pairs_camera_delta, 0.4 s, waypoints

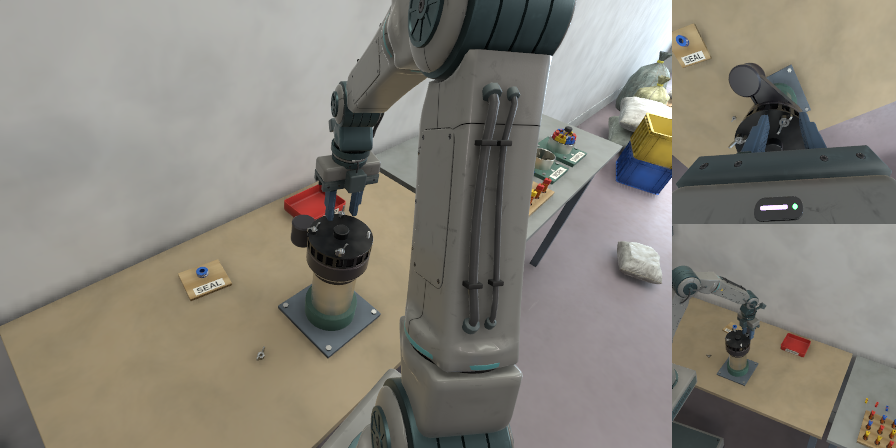R 11 -26 783, -10 75 65, 92 -18 36, 41. Base. Camera 1529, 10 -75 -65

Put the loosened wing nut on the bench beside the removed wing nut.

position x=+0 y=+0 z=-1 rotation rx=+0.1 ry=+0.0 rz=+0.0 grip=-40 | base forward=+0 left=+0 turn_left=+0.0
